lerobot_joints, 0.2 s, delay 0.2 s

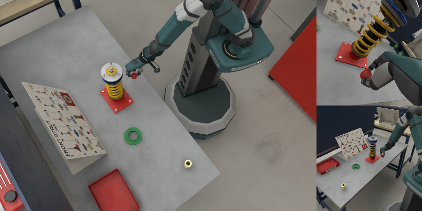R joints 103 33 121 -10 0, -45 -510 95, 0 0 -100, -23 -97 0, 12, tips 15 28 124, 16 65 125, 7 45 63. Torso joints 576. Base. Camera 635 -721 1372, -34 19 -92, 37 93 6
{"j1.pos": 103.2, "j2.pos": 32.8, "j3.pos": 120.6, "j4.pos": -10.3, "j5.pos": -0.2, "grip.pos": 13, "thumb_x.pos": 14.6, "thumb_y.pos": 27.7, "thumb_z.pos": 124.0, "index_x.pos": 15.9, "index_y.pos": 64.8, "index_z.pos": 125.1, "middle_x.pos": 6.5, "middle_y.pos": 44.6, "middle_z.pos": 62.7, "t1.pos": 575.8, "forward.pos": 0.0, "left.pos": 0.0, "turn_left.pos": 0.0}

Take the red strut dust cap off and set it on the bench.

{"j1.pos": 103.3, "j2.pos": 44.2, "j3.pos": 118.2, "j4.pos": -19.6, "j5.pos": -0.2, "grip.pos": 0, "thumb_x.pos": 20.0, "thumb_y.pos": 62.6, "thumb_z.pos": 109.5, "index_x.pos": 21.5, "index_y.pos": 32.2, "index_z.pos": 110.3, "middle_x.pos": 6.5, "middle_y.pos": 44.7, "middle_z.pos": 62.7, "t1.pos": 575.9, "forward.pos": 0.0, "left.pos": 0.0, "turn_left.pos": 0.0}
